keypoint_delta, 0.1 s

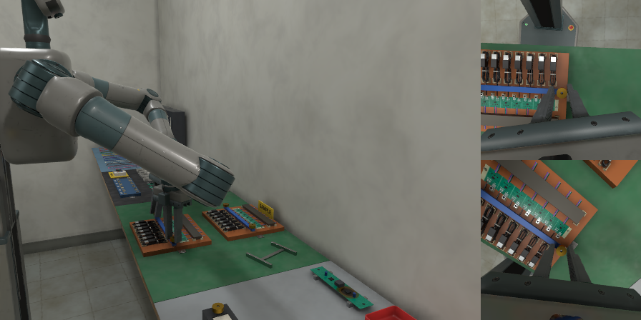R -213 519 1136, 0 100 0, 80 0 -60, 31. L -320 517 1351, -17 98 -12, -59 -1 81, 31. Base. Camera 565, 0 22 98, 100 -1 0

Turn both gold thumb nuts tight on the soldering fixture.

R501500500493499473504500525 L490500507506500461540499503 B500500500
